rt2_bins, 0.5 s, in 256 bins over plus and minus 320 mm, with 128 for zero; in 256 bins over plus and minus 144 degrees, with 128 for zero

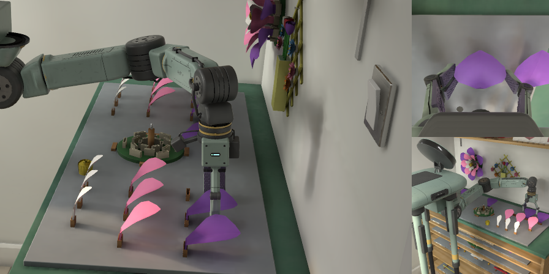R 743 -346 70, 8 0 -100, -1 -100 0, 95. Base. Camera 668 -1512 695, 4 92 -39, 100 -1 8

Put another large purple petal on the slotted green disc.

0 128 128 129 128 128 128 56 128 128 128
